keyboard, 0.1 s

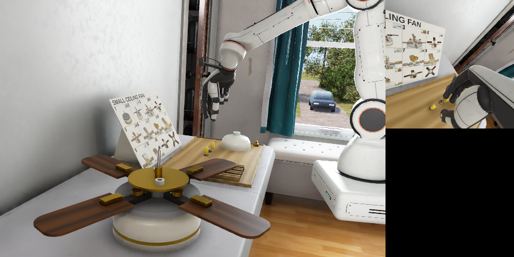R 85 248 1312, 0 100 -2, -27 2 96, 26, tips 21 43 176, 34 89 178, 9 90 178, -14 57 94, -30 55 84. Base. Camera 432, 1 23 97, 100 -5 0

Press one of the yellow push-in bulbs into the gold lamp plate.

> d6 f15 w22 e3
